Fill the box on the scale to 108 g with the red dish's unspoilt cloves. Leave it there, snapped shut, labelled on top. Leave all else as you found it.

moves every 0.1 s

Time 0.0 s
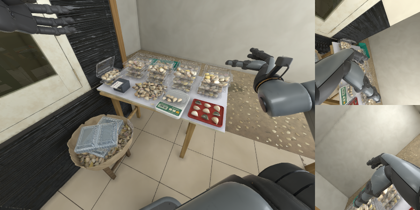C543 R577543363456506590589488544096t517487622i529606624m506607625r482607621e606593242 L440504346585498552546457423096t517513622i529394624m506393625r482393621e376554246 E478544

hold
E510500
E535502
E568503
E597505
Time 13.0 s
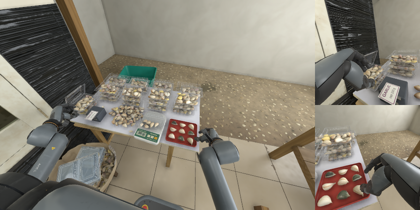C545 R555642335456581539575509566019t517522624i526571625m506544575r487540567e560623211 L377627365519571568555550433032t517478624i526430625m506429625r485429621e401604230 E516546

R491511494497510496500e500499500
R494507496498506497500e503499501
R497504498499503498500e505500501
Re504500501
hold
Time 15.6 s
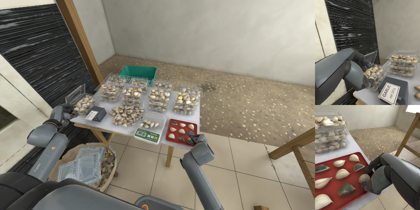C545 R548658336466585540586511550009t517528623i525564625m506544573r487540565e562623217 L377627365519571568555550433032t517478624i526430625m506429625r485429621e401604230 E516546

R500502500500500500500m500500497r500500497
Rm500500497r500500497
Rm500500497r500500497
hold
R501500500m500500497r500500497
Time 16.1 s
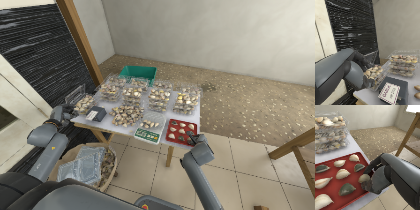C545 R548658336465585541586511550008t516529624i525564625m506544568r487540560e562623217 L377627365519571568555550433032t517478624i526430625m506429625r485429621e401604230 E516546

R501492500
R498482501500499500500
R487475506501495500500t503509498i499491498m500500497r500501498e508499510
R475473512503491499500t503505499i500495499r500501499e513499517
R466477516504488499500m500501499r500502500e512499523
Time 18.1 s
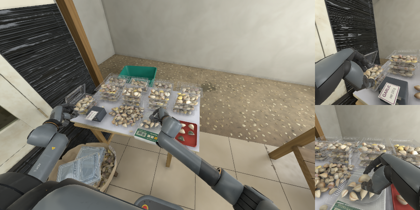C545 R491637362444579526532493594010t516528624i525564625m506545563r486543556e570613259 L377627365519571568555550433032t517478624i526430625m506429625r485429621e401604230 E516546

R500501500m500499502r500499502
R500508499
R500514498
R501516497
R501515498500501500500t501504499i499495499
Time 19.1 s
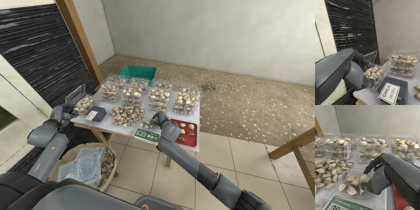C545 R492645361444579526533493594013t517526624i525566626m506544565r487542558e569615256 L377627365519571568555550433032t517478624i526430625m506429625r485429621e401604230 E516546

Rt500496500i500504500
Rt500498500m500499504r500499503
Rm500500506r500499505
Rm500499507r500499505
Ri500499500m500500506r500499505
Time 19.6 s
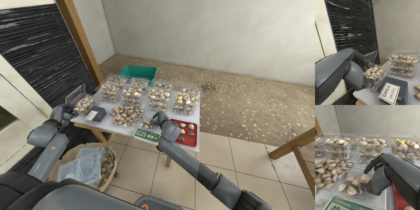C545 R492645361444579526533493594017t516523624i526570626m506544571r487541562e569615256 L377627365519571568555550433032t517478624i526430625m506429625r485429621e401604230 E516546

Rr500499504
hold
hold
Rr500500501
hold
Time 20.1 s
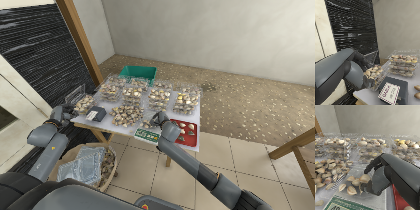C545 R492645361444579526533493594016t516524624i526569626m506544574r487540566e569615256 L377627365519571568555550433032t517478624i526430625m506429625r485429621e401604230 E516546

R500492500
R501482500
R511478499499502499500
R523481498497505498500e514496500
R537490497496509498500e518497495
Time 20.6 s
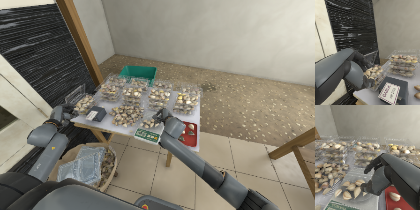C545 R499636360447580527538494592016t516524624i525569626m506544574r487540567e572613257 L377627365519571568555550433032t517478624i526430625m506429625r485429621e401604230 E516546

R548498497495511497500
R552504496494512496500
R552506496494512496500
R552508496494512496500e517498489
R552511496494511496500e517496490
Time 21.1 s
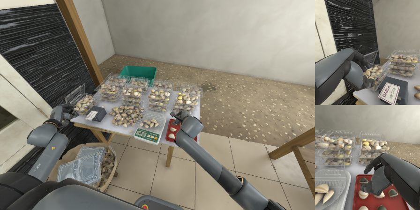C545 R528639359459587528558501582016t516524624i525569626m506544574r487540567e582613250 L377627365519571568555550433032t517478624i526430625m506429625r485429621e401604230 E516546

R552511497494511496500e515497491
R552511496494512495500e513497492
R548510496495512496500e511497493
R544509497495510496500
R533507498496507497500
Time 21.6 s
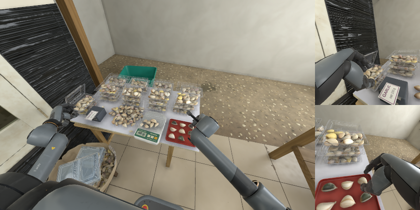C545 R554645357471592526573504568016t516524624i525569626m506544574r487540567e588611246 L377627365519571568555550433032t517478624i526430625m506429625r485429621e401604230 E516546

R520504499498505498500
R508502499
hold
R500500500
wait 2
R496506502500498502500
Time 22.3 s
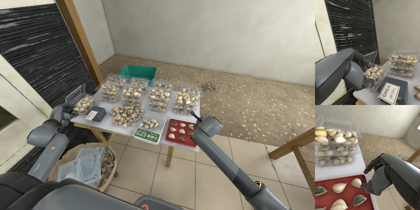C545 R558646356472592526575504566016t516524624i525569626m506544574r487540567e589611245 L377627365519571568555550433032t517478624i526430625m506429625r485429621e401604230 E516546

R492513505500495505500
R492519505500494506500
R493521505500495505500
R495520503500497503500
R498517501
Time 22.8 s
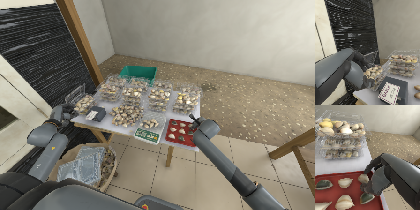C545 R553655359463590523569509572016t516524624i525569626m506544574r487540567e588612245 L377627365519571568555550433032t517478624i526430625m506429625r485429621e401604230 E516546

R500511500i500501499
R500503500
hold
Rt500502500i500499500
Rt500506500i499497501
hold
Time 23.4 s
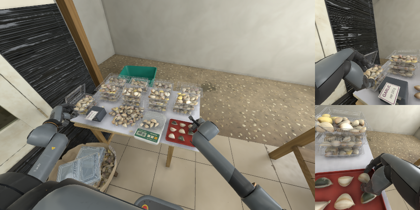C545 R553658359463590524569509572014t517525624i526569625m506544574r487540567e587612245 L377627365519571568555550433032t517478624i526430625m506429625r485429621e401604230 E516546

Rt500505500i499495500
Rt500505500i499493500
Rt501504499i500494498
Rt501509497i499490497m500500498r500500497
Rt502513496i499486495m500500497
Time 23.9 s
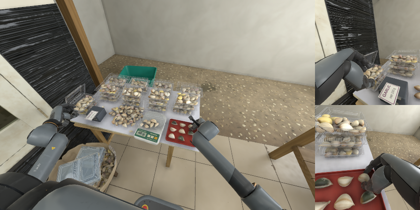C545 R554658359463590524569509572009t516529624i525566625m506544574r487540566e587612245 L377627365519571568555550433032t517478624i526430625m506429625r485429621e401604230 E516546

Rr500500497
Rt502514496m500500497r500500497
R500501500m500500497r500500497
Rm500500497r500500497
hold
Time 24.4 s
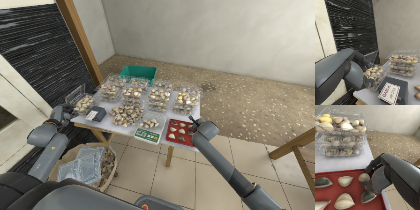C545 R553658359463590524569510572008t516530623i525565625m506544569r487540561e587612245 L377627365519571568555550433032t517478624i526430625m506429625r485429621e401604230 E516546

Rt502513497m500500497r500500497
R500493500e504497502
R499482500e506495503
R488474500499498500500m500500497r500501498
R475473498496495501500t503510497i499490497
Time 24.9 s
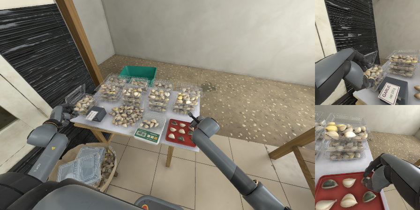C545 R551652359463590523568510573000t517539621i524556622m506544566r487540558e588611246 L377627365518571568555550433032t517478624i526430625m506429625r485429621e401604230 E516546

R463476496494493501500t501502500i500498500m500501498r500501499
R456480496494492501500t499491503i501509504m500500504r500500504
R453482496494491502500t499496503i500504503m500500511r500499510e487497523
R452483496493491502500t499499502i500501502e486495525
R455485496493491501500t500504500i500496500
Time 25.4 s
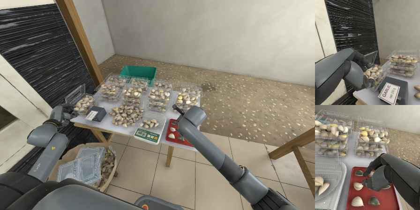C545 R525640355458591504555522581000t517536624i524558625m506544574r487540566e582610257 L377627365519571568555550433032t517478624i526430625m506429625r485429621e401604230 E516546

R472492497495494501500t500506500i500495500
Rt500505500i500495500
Ri500495500
R501500499t500500499i500497500
R506500496501501501500t500497500i500501500
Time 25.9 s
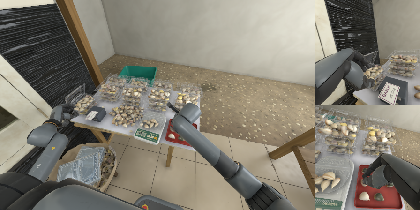C545 R521638355457590500551524582000t517541624i524553625m506544575r487540567e579609260 L377627365519571568555550433032t517478624i526430625m506429625r485429621e401604230 E516546

R515501493503502501500t500499500i500501500
R529501487506503503500t500495500i500505500
R540502481508504505500t500498500i500503500
R544503478509505505500t500494500i500506500
R546503477510506505500t500499500i500502500e525500447
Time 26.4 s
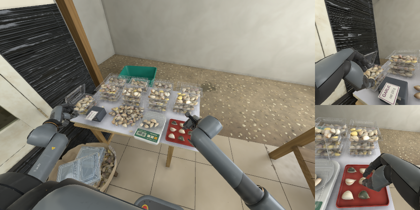C545 R537639347452587513556518581000t517536624i524557625m506544575r487540567e589612242 L377627365519571568555550433032t517478624i526430625m506429625r485429621e401604230 E516546

R545503477510506505500t500494500i500505500
R546504477509505505500t500499500i500501500
R542503480508505505500t500494500i500505500
R536503483507504504500t500490500i501510500
R524502488505503503500t500490500
